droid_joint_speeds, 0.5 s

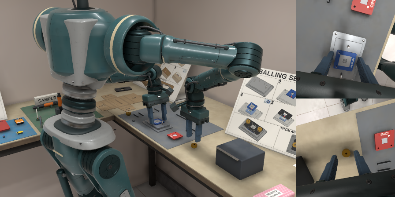R joints 84 64 -123 127 -117 62 -97, 300 -261 49, -1 0 -100, 23 97 0, 40. L joints 40 13 -69 98 -134 92 -31, 355 -29 31, -3 -16 -99, -98 21 0, 57. Torso joints 478. Base. Camera -632 -934 638, 67 65 -35, 69 -72 -2

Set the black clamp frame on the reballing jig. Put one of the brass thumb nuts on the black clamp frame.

[0.00, 0.00, 0.00, 0.00, 0.00, 0.00, 0.00, 0.64, 0.03, 0.31, 0.27, 0.27, 0.20, 0.06, 0.12, 0.38, 0.000, 0.000, 0.000, 0.000]
